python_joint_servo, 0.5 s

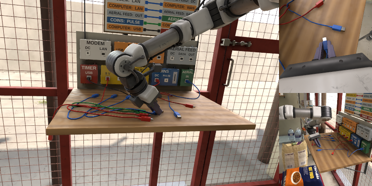R joints 49 91 -121 117 -110 106 172, 605 -113 17, -12 -68 -72, -99 17 0, 14. Torso joints 684. Base. Camera 254 361 231, 65 -71 -26, -72 -69 7
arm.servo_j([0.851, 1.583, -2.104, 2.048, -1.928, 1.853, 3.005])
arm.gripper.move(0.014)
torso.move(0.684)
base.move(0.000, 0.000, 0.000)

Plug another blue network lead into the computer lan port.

arm.servo_j([0.851, 1.582, -2.106, 2.046, -1.930, 1.851, 3.005])
arm.gripper.move(0.041)
